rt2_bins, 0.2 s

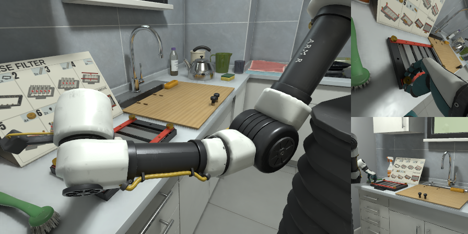R 478 -341 46, -1 0 -100, -12 -99 0, 20, tips 15 29 124, 25 63 126, 5 64 125, -10 43 56, -22 42 51. Base. Camera 457 43 359, -35 -83 -43, -92 40 -2

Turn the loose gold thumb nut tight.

0 127 127 128 128 128 205 185 128 126 128 128 130 128 128 130 128 128 128 128 128 128 128 128 128 128
